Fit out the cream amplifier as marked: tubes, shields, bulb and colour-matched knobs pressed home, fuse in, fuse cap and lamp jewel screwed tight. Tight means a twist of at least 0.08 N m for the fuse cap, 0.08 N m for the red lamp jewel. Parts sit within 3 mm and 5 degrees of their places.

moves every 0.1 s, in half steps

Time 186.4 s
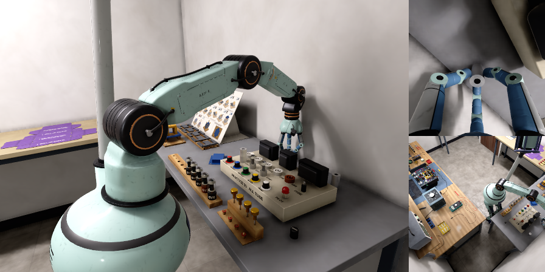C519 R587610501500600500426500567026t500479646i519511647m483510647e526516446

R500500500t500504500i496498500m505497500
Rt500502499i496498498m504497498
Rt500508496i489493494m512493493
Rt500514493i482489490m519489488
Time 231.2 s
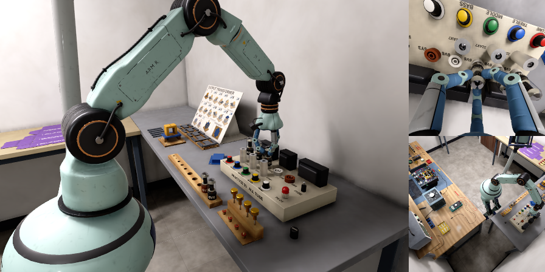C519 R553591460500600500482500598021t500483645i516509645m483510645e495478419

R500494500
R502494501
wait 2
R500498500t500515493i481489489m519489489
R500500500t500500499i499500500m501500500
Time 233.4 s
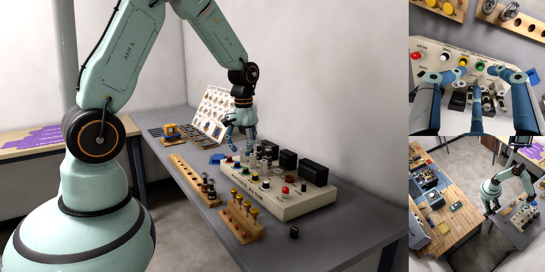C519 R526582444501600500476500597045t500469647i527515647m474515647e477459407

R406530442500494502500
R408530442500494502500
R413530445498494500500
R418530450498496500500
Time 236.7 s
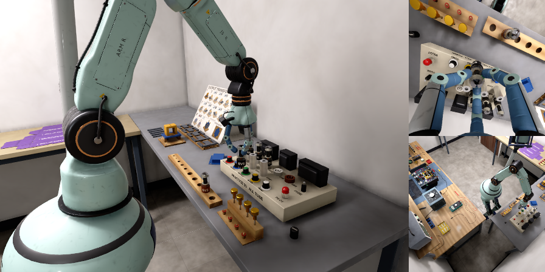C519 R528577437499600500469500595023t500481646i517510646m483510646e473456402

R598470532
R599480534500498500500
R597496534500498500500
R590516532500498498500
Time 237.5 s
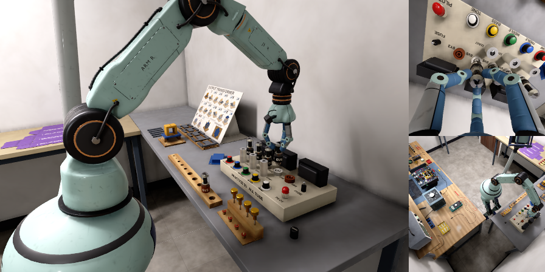C519 R560582448499600500466500594023t500481646i517510646m483510646e495474411

R500522500
hold
hold
hold
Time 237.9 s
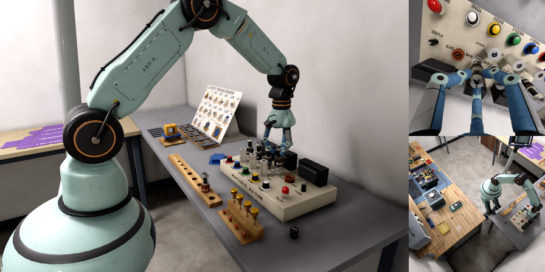C519 R560585448500600500466500594023t500481646i517510646m483510646e495475412

R502504501
R502508501
R500508502
R500506502
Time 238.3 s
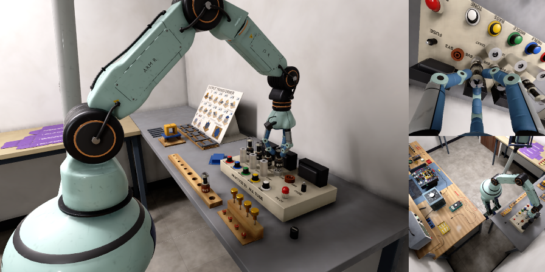C519 R560586448500600500466500594023t500481646i517510646m483510646e496475412

R500508500
R500508500
R500508500
R500506500
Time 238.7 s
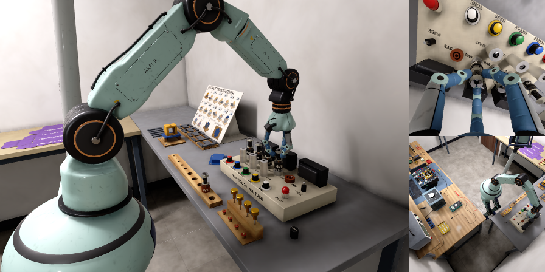C519 R560588448500600500466500594023t500481646i517510646m483510646e497476413

hold
hold
hold
R500508500t500523488i472483480m529483479
R500516500t500528483i466480472m535479471
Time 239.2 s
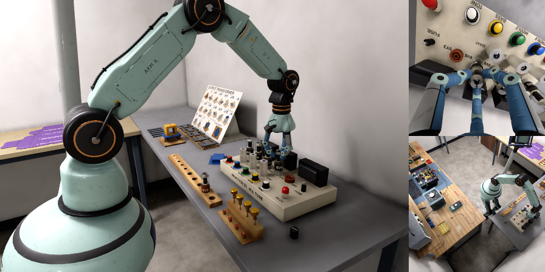C519 R560590448500600500466500594022t500481646i516509646m484510646e497477413

R500518500t500529482i465479471m535479470
R500518500
R500524500i465480472m535479471
R500528502
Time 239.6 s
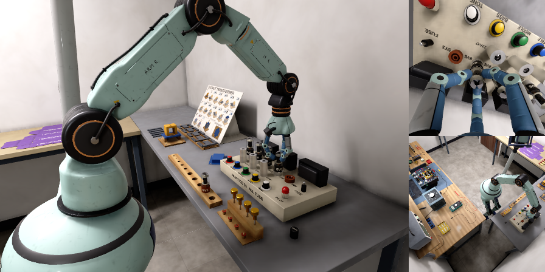C519 R560591448501600500466500594021t500481645i516509645m484510645e498478413

R500528502
hold
R500520502
R500510502
R500500502
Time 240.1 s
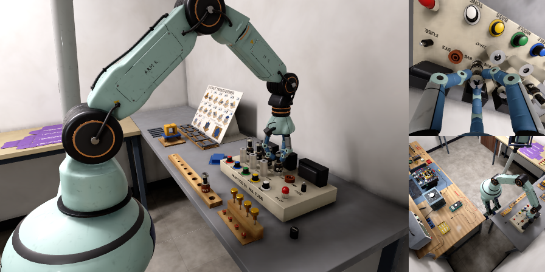C519 R560591448500600500466500594021t500481645i516509645m484509645e498478413

R500494502
R500494502
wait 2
R500498502t500516492i480489488m520489488
R500500502t500501500i499500500m501500500
Rt500498500i502501500m498501500
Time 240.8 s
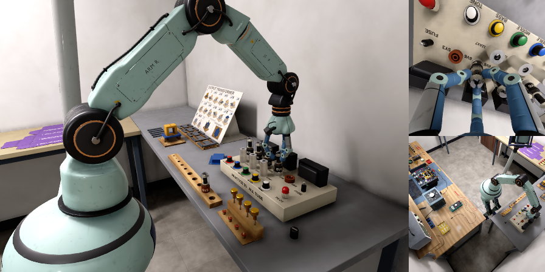C519 R560591448500600500466500594024t500480646i517509646m483510646e498477413

Rt500496500i503502500m497502500
R500502500t500493500i506504500m493504500
Rt500492500i507505500m493504500
Rt500496500i505503500
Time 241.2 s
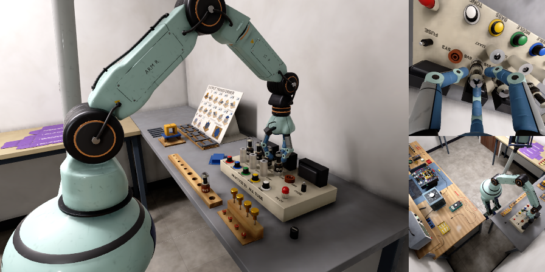C519 R560591448500600500466500594038t500472646i523513646m477513646e498477413

hold
R500488500t500502500i497498500m503498500
R500470500t500507498i490494497m510494497
R500454492t500502499i497498499m503498499
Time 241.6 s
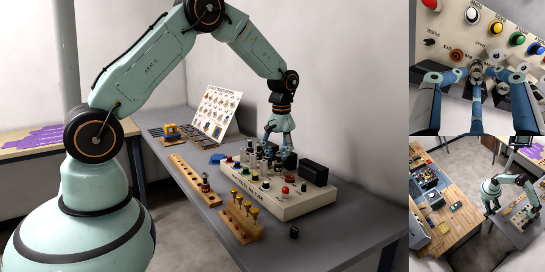C519 R560588448500600500466500594035t500474646i521512646m479512645e496476413

R497446478t500507498i491495497m509495497
R495456454t500497502i505503502m495503502
R492480422
R491504401
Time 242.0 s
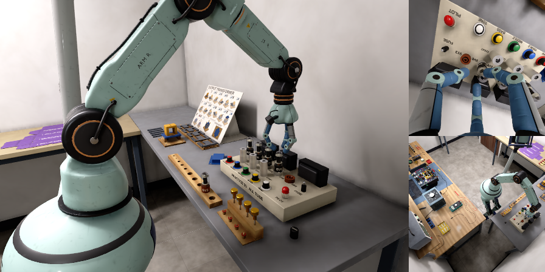C519 R559579438500600500466500594034t500474646i521512646m479512646e492469406

R491520395
R489528396
R489534396
R490538399498502500500
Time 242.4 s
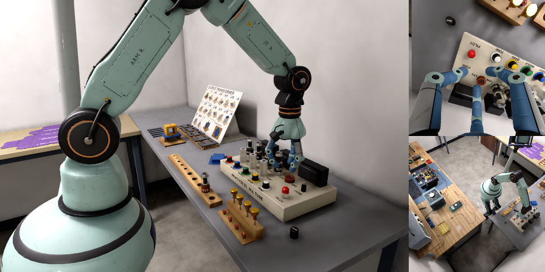C519 R557585415500600500466500594039t500473647i524514647m477514646e492466397

R491542401
R491550401
R492556407500500500500
R493564421
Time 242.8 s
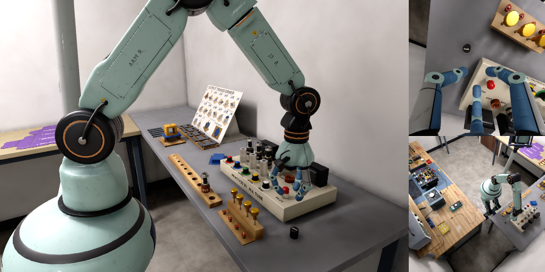C519 R555595394500600500467500594039t500473647i524514647m477514646e496468389

R494568440
R495564462
R498550484
R501530496
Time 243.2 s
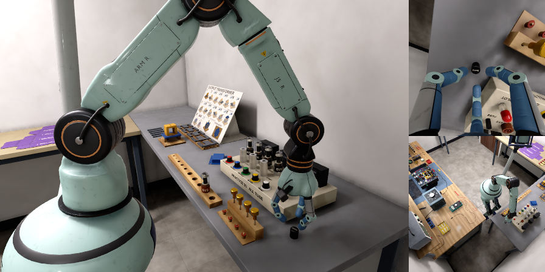C519 R554609385500600500467500594039t500473647i524514647m477514646e503475386

R500512498
R500502500
hold
hold
hold
